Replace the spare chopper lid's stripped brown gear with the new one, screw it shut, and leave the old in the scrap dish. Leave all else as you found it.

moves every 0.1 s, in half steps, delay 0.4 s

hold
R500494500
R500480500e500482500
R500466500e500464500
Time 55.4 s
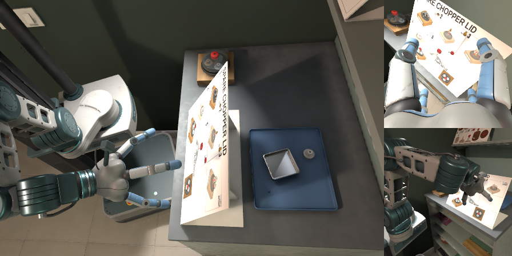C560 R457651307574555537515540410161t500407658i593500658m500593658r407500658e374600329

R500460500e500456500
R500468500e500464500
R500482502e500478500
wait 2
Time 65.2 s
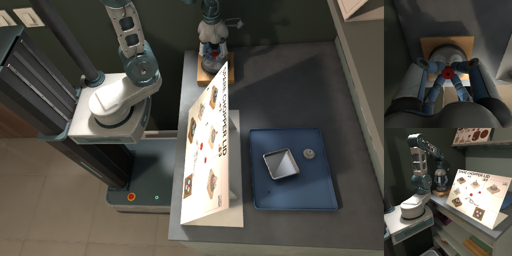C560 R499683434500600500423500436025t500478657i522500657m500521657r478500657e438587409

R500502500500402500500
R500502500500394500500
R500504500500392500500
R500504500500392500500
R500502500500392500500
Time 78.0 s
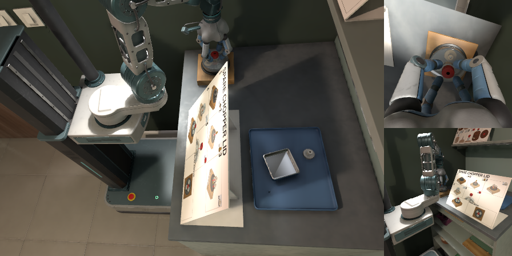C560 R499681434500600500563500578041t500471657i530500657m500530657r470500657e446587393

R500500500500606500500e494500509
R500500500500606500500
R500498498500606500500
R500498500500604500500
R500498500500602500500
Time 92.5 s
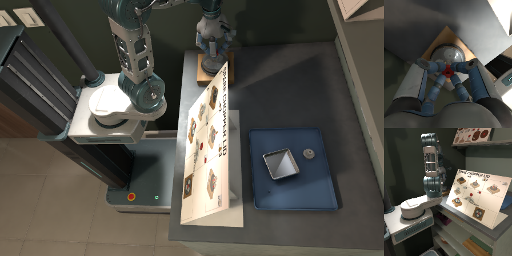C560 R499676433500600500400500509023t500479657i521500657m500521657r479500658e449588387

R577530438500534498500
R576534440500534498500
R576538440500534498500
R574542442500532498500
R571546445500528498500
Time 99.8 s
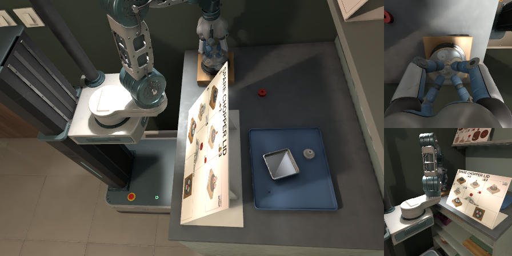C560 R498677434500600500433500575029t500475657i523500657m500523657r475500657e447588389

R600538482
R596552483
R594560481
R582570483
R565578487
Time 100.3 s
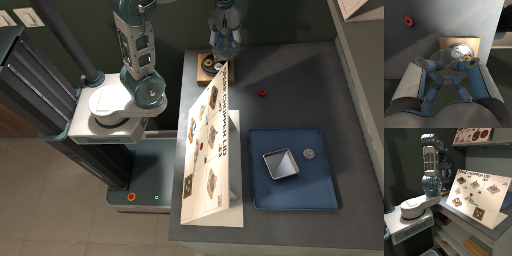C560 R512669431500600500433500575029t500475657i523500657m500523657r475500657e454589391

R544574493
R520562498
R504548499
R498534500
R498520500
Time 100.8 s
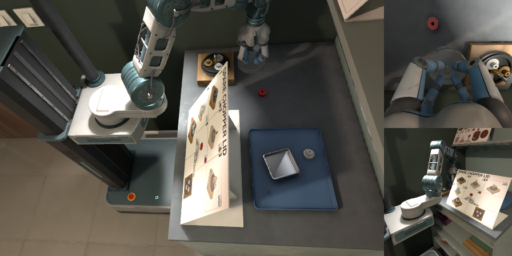C560 R535686427499600500433499575029t500475657i523500657m500523657r475500657e473599397

hold
hold
hold
hold
hold
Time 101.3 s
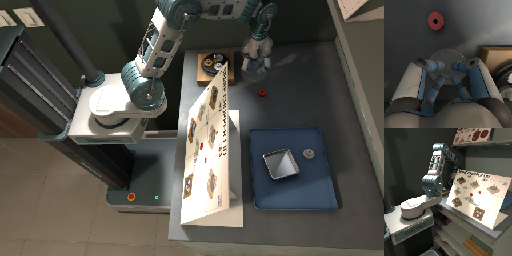C560 R537698426500600500434500575029t500475657i523500657m500523657r475500657e478602399

Rt500504498i493500497m500493497r507500497
R500498500t500499500i501500500m500499500r501500500
Rt500498500i502500500m500502500r498500500
R500496500t500498500i502500500m500502500r498500500
R500486500
R500470500
R492454502i502500500m500503500
R478440504r499500500
R451436508i502500500
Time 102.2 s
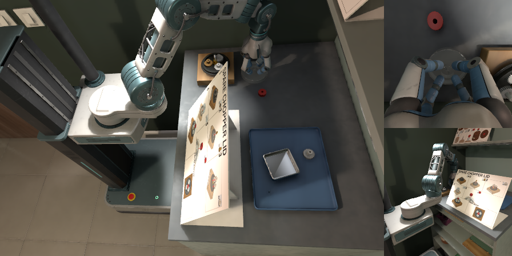C560 R537698426500600500434500575033t500473657i525500657m500525658r473500657e478602398

R425438513
R407446515i501500500
R399454516t500499501
R395462517
R396470519
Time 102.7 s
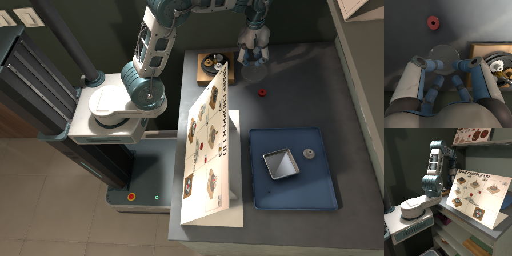C560 R532685427501600500433500575036t500472657i527500657m500528657r472500657e470597396

R402482518
R415494515
R443510509
R468518504
R488514502
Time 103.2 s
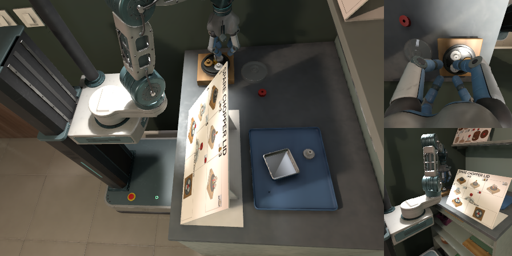C560 R505673432501600500434501575038t500471658i528500657m500528657r472500657e449588389

R496506501
hold
hold
hold
hold
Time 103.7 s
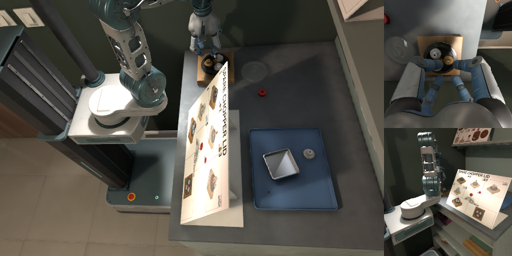C560 R492675434501600500434501575038t500471658i528500657m500528657r472500657e443587386

hold
R500514500t500506500i495500500m500495500r504500500
R502530500
R502538500
R500538500t500503499i497500499m500496499r503500499
R498536500t500500499i499500500m500499500r502500500
R500534500
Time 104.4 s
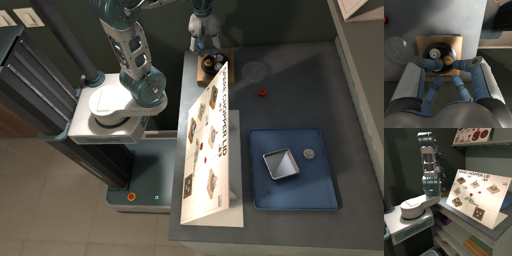C560 R492676434500600500434500575036t500472658i528500657m500527657r473500657e443587386

R500530498
R500522498
R500512500
Rt500500501
hold
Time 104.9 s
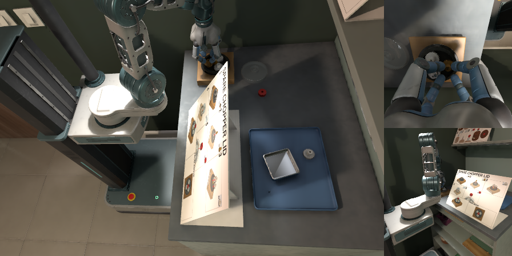C560 R492686435500600500433500575027t500477657i523500657m500523657r477500657e446588389

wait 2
Rt500506500i495500500m500495500r504500501
hold
Rt500506500i495500500m500495500r504500500
Rt500506500i495500500m500495500r506500500
Rt500506500i495500500m500495500r506500500
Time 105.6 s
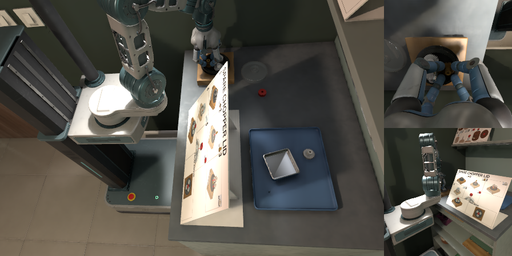C560 R492689434500600500433500575027t500477658i523500657m500523657r477500657e447588390

Rt500506500i495500500m500495500
Rt500500499i499500500m500500499r506500500
Rt500505497i494500497m500494497r506500497
Rt500509494i489500493m500488493r511500493
Rt500511495i486500492m500485493r513500492
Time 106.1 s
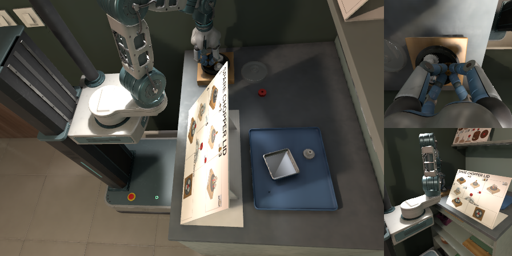C560 R492689434500600500434500575012t500485659i516500658m500516658r484500658e447588390

R498498500t500508496i489500494m500489494r510500494
R498486500m500489495
R498472500t500508496m500488494r511500494
R500458500t500509496i488500494
R500450500m500487494r512500494
R503444493i487500493m500486493r513500493
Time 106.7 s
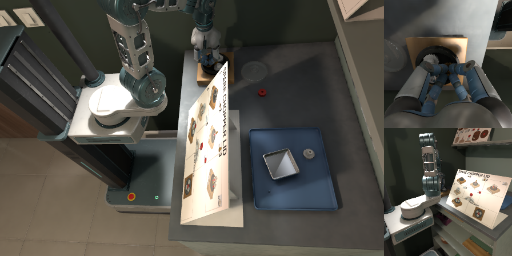C560 R492689434500600500434500575010t500487657i515500657m500515657r486500657e447588390

R511442485498504500500t500510495i485500492m500484492r514500492
R531446463498510500500
R552454443498516500500
R569462435498520498500
R577466438496522499500
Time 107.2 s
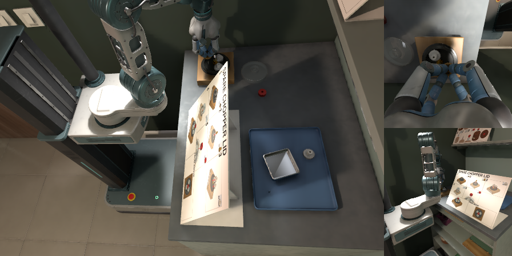C560 R492676433501600500434500575010t500487658i515500657m500516657r486500657e443587386

R582470443496522499500
R584474442497524496500
R584480440497528495500
R581484437495530495500
R576490430495530495500
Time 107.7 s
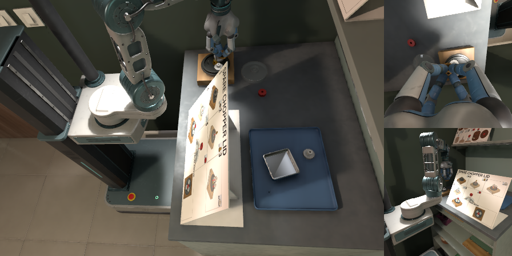C560 R509664418501600498447502585010t500487657i515500657m500515657r486500657e446588383

R570498423495530495500
R556508411495532495500
R542516406495530493500
R531524402496528493500
R521528400497526495500
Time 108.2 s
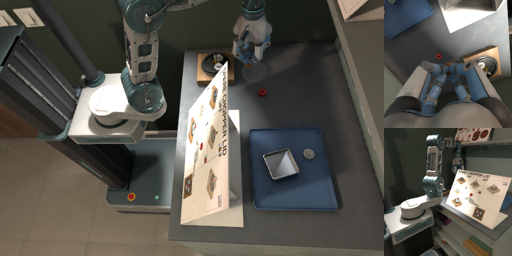C560 R530660400502600494471506596010t500487657i515500657m500515657r486500657e458590385

R513532402497524495500
R507534403497524495500
R503536402497522495500
R502536400497520496500
R503536402497518496500e507510452
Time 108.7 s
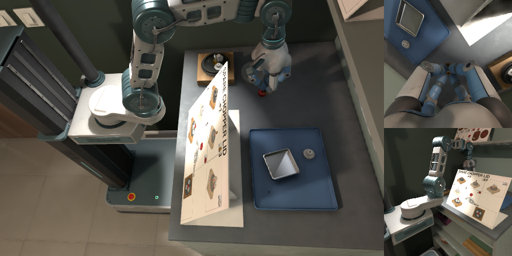C560 R540665374505599490498510600010t500487657i515500657m500515657r486500657e465593378

R505536401499518494500i485501492m501484491r514501493
R507536401499518494500
R512534406499516496500
R516532417497514496500
R516528427497512496500
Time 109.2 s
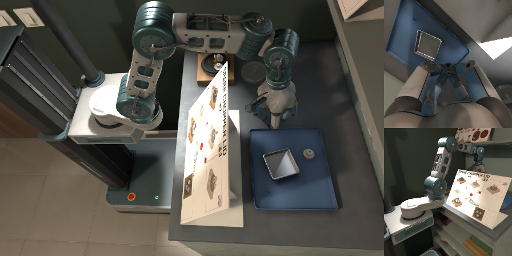C560 R541675347506599487517512598010t500487657i515500657m500515657r486500657e467595367

R514522450
R511518471500504498500i485501492m501484491r514501492
R506510489i485501492m501484491r514501492
Ri485501492m501484491r514501492
Ri485501492m501484492r513501493
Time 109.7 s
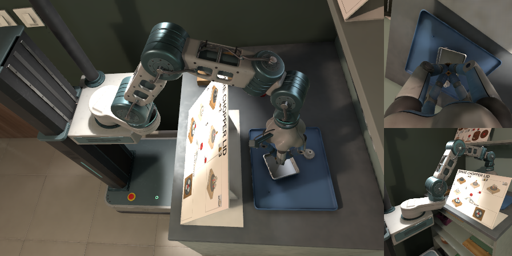C560 R544684324507599485531512594010t500487658i515500657m500515657r486500657e473600356

Ri485501492m501484492r513501493
Ri485501492m502484492r513501493
R500500500i485501492m502484491r513501493
Ri485501492m502484491r513501493
Ri485501492m502484491r513501493
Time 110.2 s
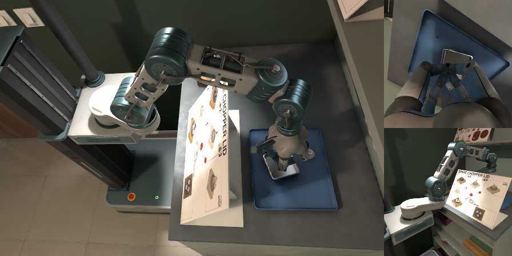C560 R545686322508599485532512594010t500487658i515500657m500515657r486500657e475602353

Ri485501492m502484491r513501493
Ri485501492m502484491r513501493
R500500502i485501492m502484491r513501493
R500506512i485501492m502484491r513501493
R500514522i485501492m502484491r513501493
R500530522i485501492m502484491r513501493
R500542512i485501492m502484491r513501493
R501540504i485501492m502484491r513501493
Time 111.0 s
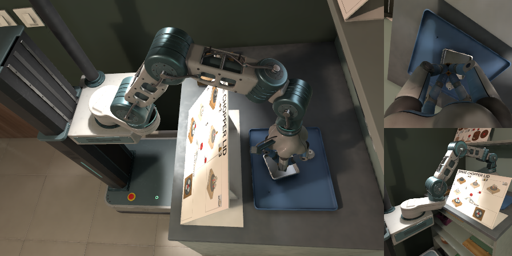C560 R545686322508599485532512594010t500487658i515500657m500515657r486500657e475602353

R500532502i485501492m502484491r513501493
R500524500i485501492m502484491r513501493
R500520498i485501492m502484491r513501493
R500512498i485501492m502484491r513501493
Ri485501492m502484491r513501493
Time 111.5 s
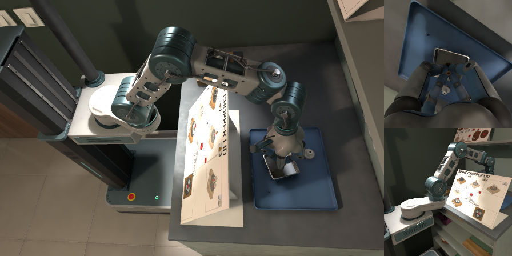C560 R545694326507599485532512594010t500487658i515500657m500515657r486500657e476603355

Ri485501492m502484491r513501493
Ri485501492m502484491r513501493
Ri485501492m502484491r513501493
Ri485501492m502484491r513501493
Rt500507496i488501494m502488494r510501495
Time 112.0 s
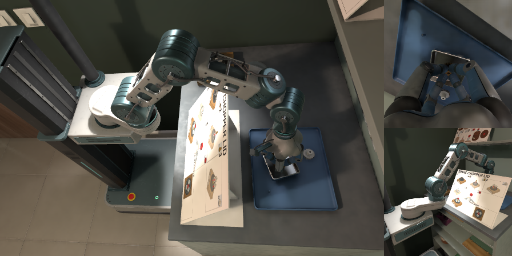C560 R545698326508599485532512594010t500487658i515500657m500515657r486500657e478604354

R500498500t500503499i496500498m501496498r503500498
Rt500499500i501500500m500501500r499500500
R500498500t500497500i503500500m500503500r497500500
R500496500t500495500i505500500m500505500r495500500
R500486500t500489500i510500500m500509500r491500500
R500476502500502500500t500492500i507500500m500507500r493500500
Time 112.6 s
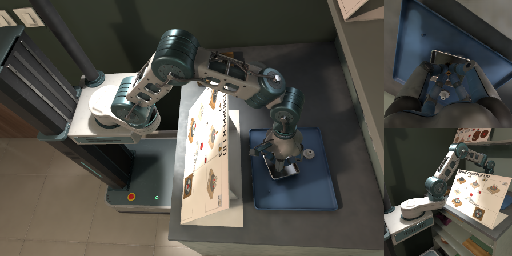C560 R545698326508599485532512594010t500486658i515500657m500516657r486500657e478604354

R505464503502506500500i503500500m500503500
R511460504504512497500
R522464506505520497500
R533470510507528496500
R541480512509532496500
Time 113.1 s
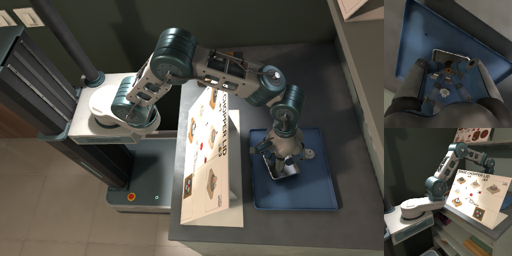C560 R545695326508599485532512594028t500477658i524500657m500524658r478500657e477603355

R541486512509532496500
R539490513509532494500
R539492513509534494500
R542496514509532496500
R546498513509532496500
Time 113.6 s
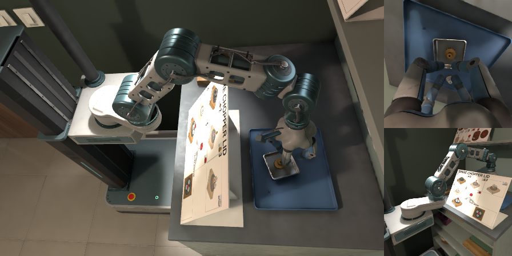C560 R552686328508599489552505586029t500476658i523500657m500524657r476500657e480605355

R543500512509528496500
R537504511507524496500
R528512509506516499500
R517514505504510499500
R508510500
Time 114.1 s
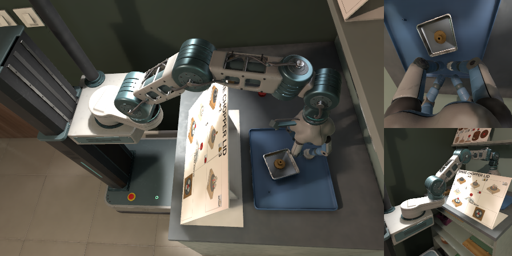C560 R564685332509599495575497566029t500476658i523500657m500524657r476500657e488614355

R502502500500502498500
hold
hold
hold
hold
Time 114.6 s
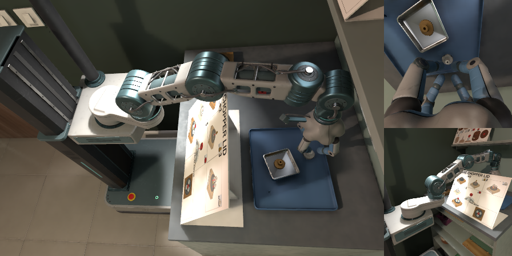C560 R570687334510600498584493554029t500476658i523500657m500524657r476500657e494623354

hold
R500520498
R500538498
R502546498
R502544500
R500538500
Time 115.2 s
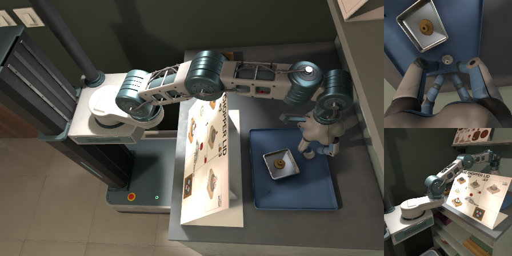C560 R570687334510599497584493554029t500476658i523500657m500524657r476500657e494622355

R500528500
R500514500
hold
hold
hold
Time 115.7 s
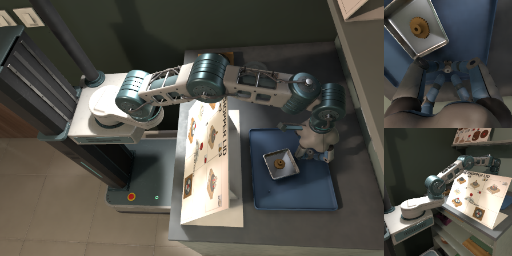C560 R570699334510599497584493554029t500476658i523500657m500524657r476500657e495624354

hold
Rt500505500i495500500m500495500r505500500
hold
Rt500506500m500495500r505500500
Rt500506500i495500500m500495500r505500500
Rt500506500i495500500m500495500r505500500
Rt500506500m500495500r505500500
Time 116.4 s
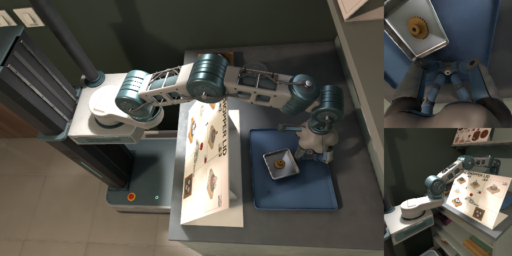C560 R570700334510599497584493554025t500478658i522500657m500522657r478500657e495624354

Rt500506500i495500500m500495500r505500500
Rt500502499i498500499m500497499r503500499
R500502500t500505496i492500496m500491495r509500495
Rt500509494i487500492m500485491r514500492
R500494500t500510494i485500492m500484491r515500491
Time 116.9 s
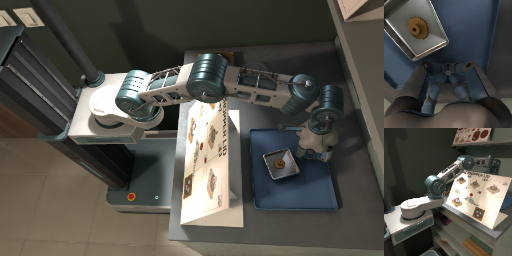C560 R570700334510599497584493554012t500486658i516500658m500516658r484500658e495624354

R500480500
R500462500
R499446504500498498500
R494438522498494492500
R485442548494490483500e441414520
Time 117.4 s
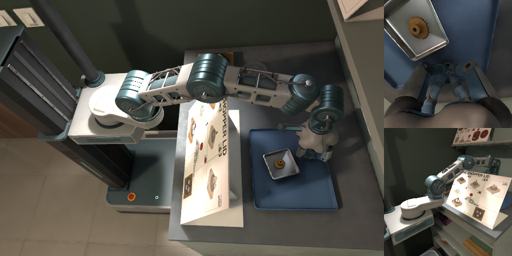C560 R570699334510599497584493554009t500487657i514500657m500515657r486500657e495624354

R478452566493484475500
R475468566492480471500
R478482566492478471500
R478488562493476473500
R479490559493474475500
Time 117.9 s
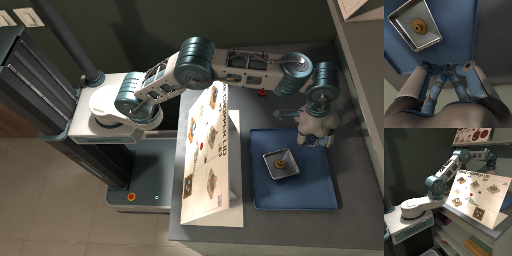C560 R569685341520598495580487559009t500487657i514500657m500515657r486500657e488613357

R481492559491474475500
R482492561490472480500
R482490563491468484500
R482490565490466490500
R484490564487464496500
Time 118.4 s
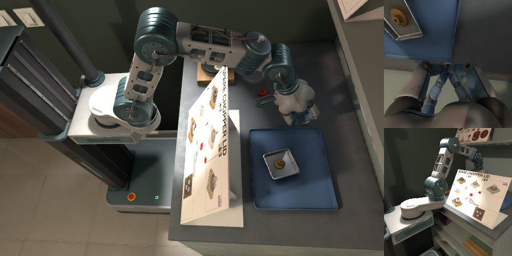C560 R564680358546589495559473576009t500487657i514500657m500515657r486500657e468596363

R485492566488464500500
R486490564488466500500
R487490560487466498500
R487490560487464498500
R488490562485464499500
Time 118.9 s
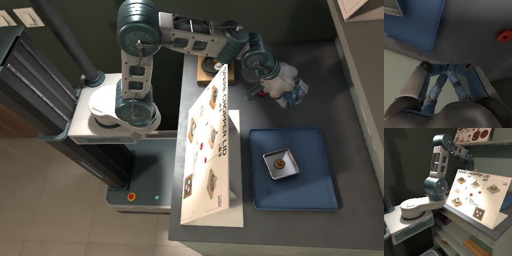C560 R560677375556583502529477593009t500487657i514500657m500515657r486500657e459591367

R488490564485464499500
R486490564488464500500
R482490561488466502500
R475490560487466505500
R469490557485466507500
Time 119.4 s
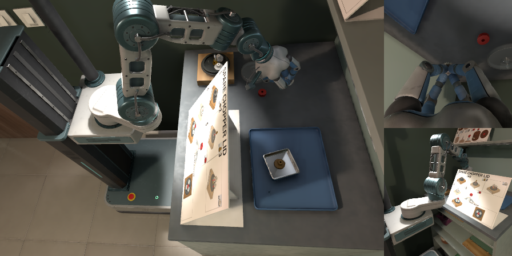C560 R556674392555583510497490599009t500487657i514500657m500515657r486500657e456590371

R462490555485466509500
R453492552486466511500
R447494549485468515500
R440494545485470517500
R431496542486472521500
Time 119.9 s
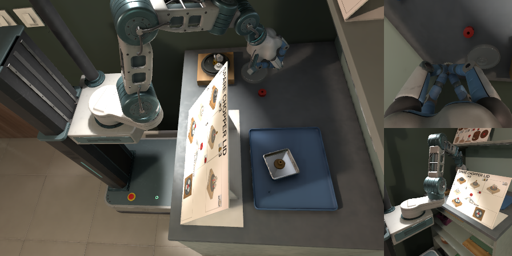C560 R550672409547587516465502594009t500487657i514500657m500515657r486500657e455590375

R420498538485476526500
R411498536485482527500
R403500536485488527500
R396500533485494527500t500508496i486500492m501484491r513500493
R394502531487498525500
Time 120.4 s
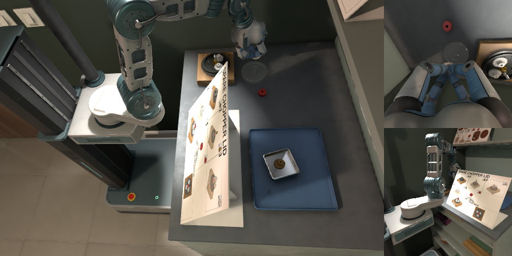C560 R532670421528595515439506579009t500487657i514500657m500515657r486500657e453589379

R402506528487502519500
R411508524491502514500
R431512520
R455516511499500504500
R478514504
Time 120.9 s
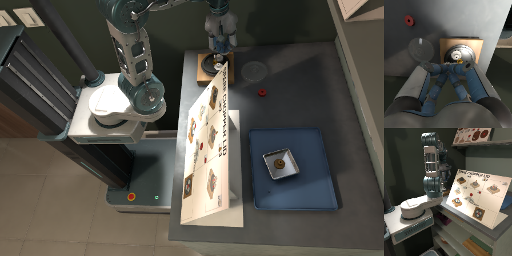C560 R508670430506600505432501573009t500487657i514500657m500515657r486500657e448588383

R492506502
hold
R500500500
hold
hold
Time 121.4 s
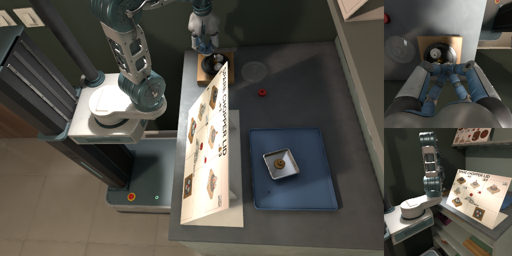C560 R492674434500600500432500574009t500487657i514500657m500514657r486500657e444587384

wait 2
R502514502500504500500
R503528504500508500500
R502534502
R500534500
R500528500
R500522500
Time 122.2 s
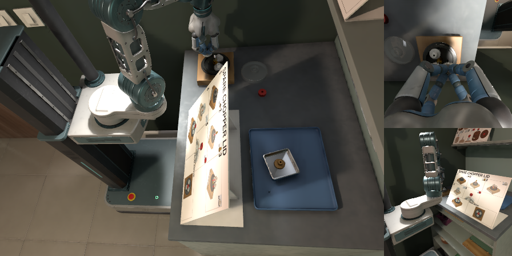C560 R492676434500600500434500575009t500487657i514500657m500514657r486500657e444587384

R500512500
R500504498
hold
hold
hold
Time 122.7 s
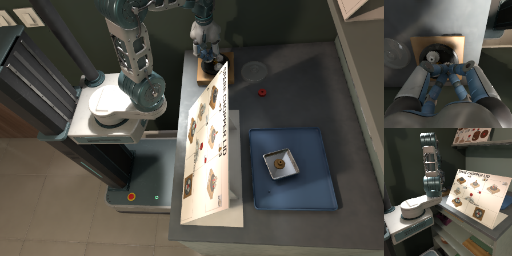C560 R492683435500600500435500576009t500487657i514500657m500514657r486500657e447588387

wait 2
R500508500
R500516500
R500518500
R500518500
R500518500
R500516500
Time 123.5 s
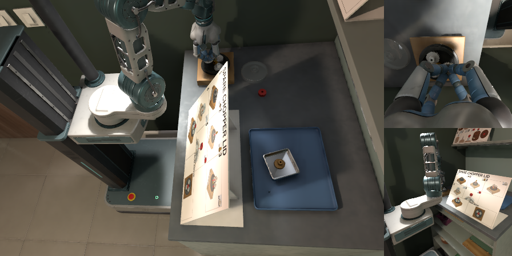C560 R492684434500600500435500576009t500487657i514500657m500514657r486500657e447588387

R500510500
hold
hold
R500500502t500506497i489500494m501488494r510500495
Rt500502499i496500498m500496498r503500498
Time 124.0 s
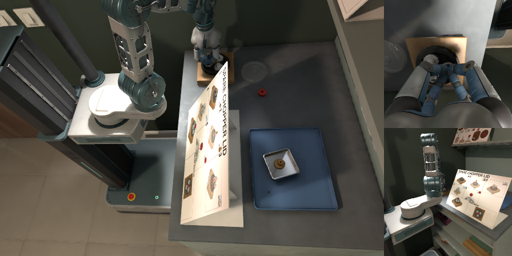C560 R492689434500600500435500576009t500487657i514500657m500514657r486500657e449588389

Rt500499500i501500500m500501500r499500500
R500498500t500497500i503500500m500503500r497500500
R500486500t500495500i505500500m500505500r495500500
R500472500t500491500i509500500m500509500r491500500
R500458500t500493500i507500500m500507500r493500500
R502450500i504500500m500504500
R510446498
R525450495
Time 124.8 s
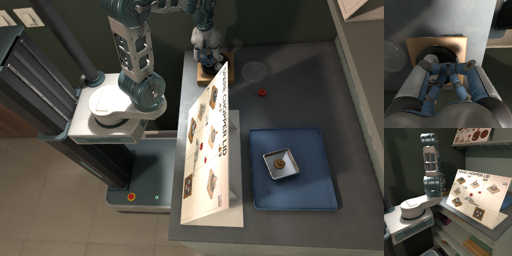C560 R492688435500600501435500576015t500483657i517500657m500517657r483500657e448588388

R557470491
R587494485
R602512481
R602522481
R601528484
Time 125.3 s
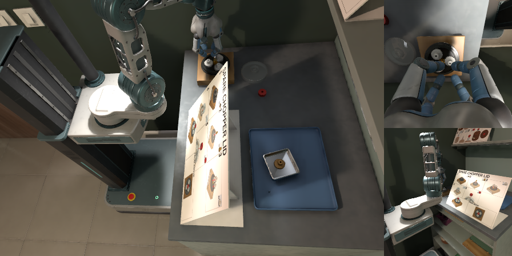C560 R495675434500600501435500576028t500476657i524500657m500523657r477500657e446588385

R599532484
R589534484
R573532487
R549528492
R528524496
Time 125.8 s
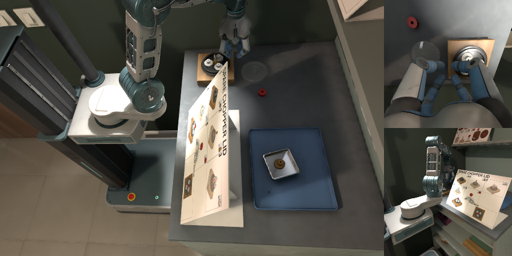C560 R520678429499600500435499576028t500476657i524500657m500523657r477500657e462592392

R512514500
hold
R500500500
hold
hold
